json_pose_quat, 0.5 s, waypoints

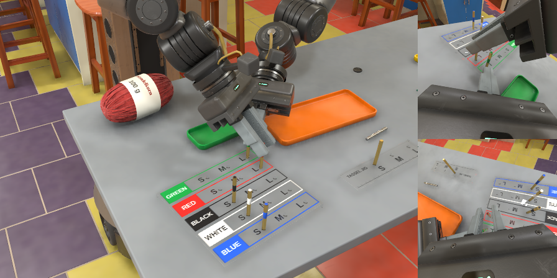R 709 -88 61, 55 38 -74, 57 -82 1, 20. L 655 -78 27, 60 -64 -49, -73 -68 0, 0. Camera 1177 -438 525, -70 37 -62, 47 88 -1
{"right": {"position": [0.709, -0.088, 0.061], "rotation": [0.105, -0.890, -0.282, -0.343], "gripper": 0.020}, "left": {"position": [0.655, -0.078, 0.027], "rotation": [0.202, 0.792, -0.343, 0.463], "gripper": 0.000}}

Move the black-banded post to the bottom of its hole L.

{"right": {"position": [0.732, -0.124, 0.101], "rotation": [0.105, -0.890, -0.282, -0.342]}, "left": {"position": [0.655, -0.078, 0.020], "rotation": [0.199, 0.795, -0.345, 0.458]}}
